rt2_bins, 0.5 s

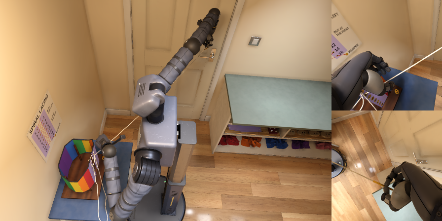R -269 -680 604, -32 55 -77, 37 -68 -63, 0, tips 18 37 106, 20 51 108, 7 44 68, -10 41 60, -21 41 55. L 328 -94 293, -7 -34 -94, -73 66 -18, 26, tips 15 -26 125, 21 -67 125, 4 -68 125, -13 -68 122, -28 -70 109. Base. Camera 46 649 1600, -4 -61 -79, -100 -3 7

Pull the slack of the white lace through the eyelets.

0 128 128 128 128 128 128 255 128 128 128 128 128 128 128 128 128 128 128 128 128 128 128 127 121 110 128 128 128 185 128 128 128 128 128 128 128 128 128 128 128 128 128 128 128 128 128 128
